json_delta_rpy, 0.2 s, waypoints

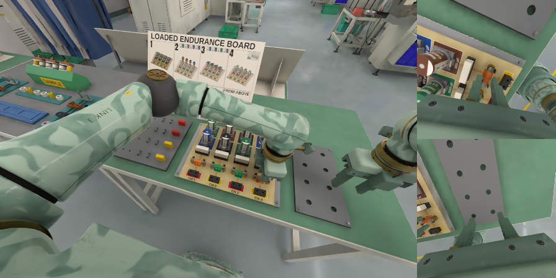R 418 -284 103, 0 0 -100, 0 -100 0, 49. L 421 -76 41, 1 0 -100, -99 -15 -1, 21. Base. Head 17 50. Camera 146 22 495, 62 19 -76, 29 -96 0

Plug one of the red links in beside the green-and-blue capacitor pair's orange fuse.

{"right": {"position": {"x": 0.0, "y": 0.2, "z": 0.0}}, "left": {"position": {"x": 6.4, "y": 21.5, "z": 28.5}, "rotation": {"roll": 0.0, "pitch": 0.0, "yaw": 9.5}, "grip": 0.39}, "base": {"forward": -0.1, "left": -0.2, "turn_left": 0.0}}
